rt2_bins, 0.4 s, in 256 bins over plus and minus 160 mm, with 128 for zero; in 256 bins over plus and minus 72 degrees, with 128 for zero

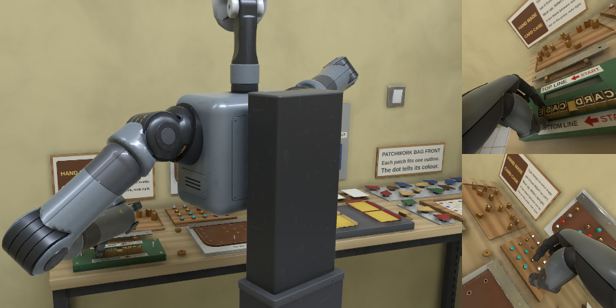R 471 -214 155, 1 0 -100, 100 1 1, 12, tips 16 26 123, 25 66 125, 6 44 75, -13 40 67. L 429 206 41, 12 -3 -99, -99 -2 -12, 5, tips 16 -31 123, 25 -60 124, 6 -45 63, -13 -42 57. Base. Camera -787 705 578, 77 -61 -21, -62 -78 0

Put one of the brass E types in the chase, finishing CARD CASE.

0 128 128 128 128 128 128 221 128 128 128 128 128 128 128 128 128 128 128 128 130 126 125 131 137 128 255 128 128 128 128 128 128 128 128 128 128 128 128 128 128 128
